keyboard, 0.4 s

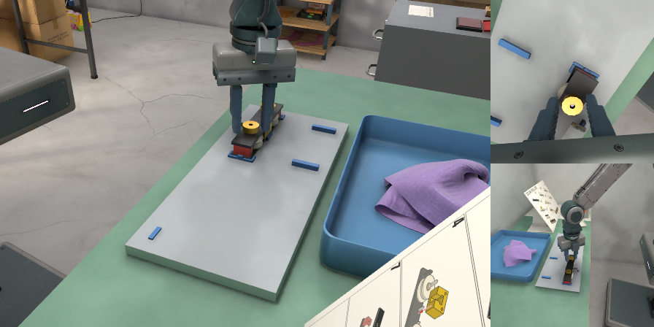R 20 335 627, 0 100 0, -98 0 -21, 34. Camera 394, 2 55 84, 100 -3 0

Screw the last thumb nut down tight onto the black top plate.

> d1 q48
